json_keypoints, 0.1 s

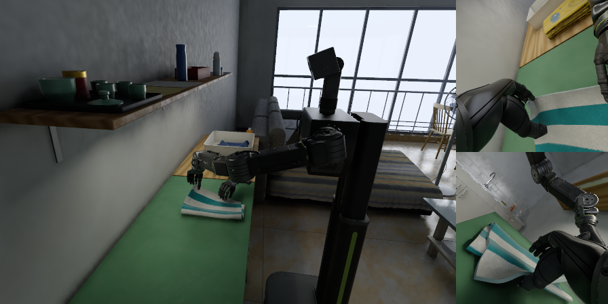R 463 -67 815, 17 62 -77, 20 74 64, 49, tips 13 9 105, 18 70 105, 3 70 105, -11 70 102, -23 72 92. L 612 -36 898, 4 7 -100, -54 84 3, 49, tips 13 -8 105, 17 -70 106, 3 -70 105, -11 -70 102, -23 -72 92. Base. Camera 288 1062 1500, 14 -93 -35, -99 -16 2
{"right": {"points": [442.4, -140.9, 907.2, 456.3, -92.3, 793.1, 469.9, -41.3, 837.2], "thumb": [12.8, 8.5, 104.8], "index": [17.7, 69.9, 105.3], "middle": [3.3, 69.7, 105.3], "ring": [-10.6, 69.8, 102.4], "little": [-23.0, 71.7, 92.1]}, "left": {"points": [606.7, -43.7, 1017.5, 593.4, -6.8, 899.0, 630.3, -64.8, 896.7], "thumb": [12.7, -8.4, 104.7], "index": [17.2, -70.0, 106.0], "middle": [2.8, -69.8, 105.3], "ring": [-10.7, -69.9, 102.5], "little": [-23.4, -71.8, 92.1]}, "base": [0.0, 0.0, 0.000]}

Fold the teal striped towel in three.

{"right": {"points": [421.7, -139.6, 910.2, 434.2, -94.4, 794.5, 447.7, -42.0, 836.8], "thumb": [12.8, 8.1, 104.7], "index": [17.9, 70.4, 105.6], "middle": [3.3, 69.6, 105.3], "little": [-22.9, 71.7, 92.1]}, "left": {"points": [606.7, -44.0, 1017.5, 593.5, -7.0, 899.0, 630.3, -65.0, 896.7], "thumb": [12.8, -8.5, 104.7], "index": [16.9, -69.3, 105.5], "middle": [3.5, -70.5, 105.3], "little": [-23.3, -71.8, 92.1]}, "base": [0.0, -0.1, 0.000]}
